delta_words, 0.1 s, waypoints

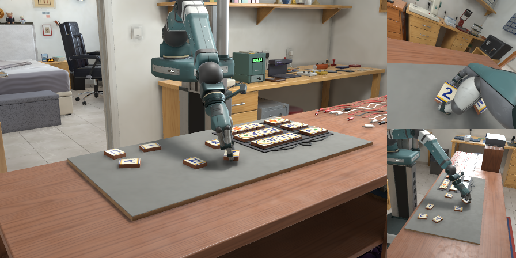R 99 345 999, 27 96 -4, -14 0 -99, 33, tips 16 12 124, 15 77 125, 7 44 65. Base. Camera 384, 0 27 96, 100 1 0

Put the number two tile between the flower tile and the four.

R right 5 up 9 away 5 tipaway 0 close 15t501521496i502480496m500500498 B500500500
